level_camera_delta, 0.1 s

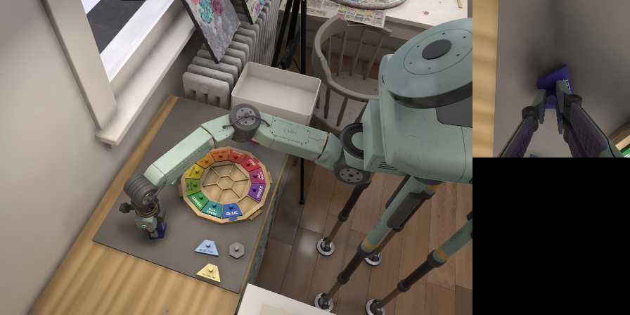R -239 1128 516, 0 100 0, 15 0 99, 13. Base. Camera 1172, 1 82 58, 100 -2 0

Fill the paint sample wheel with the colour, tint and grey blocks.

R499494501500500500487 B500500500
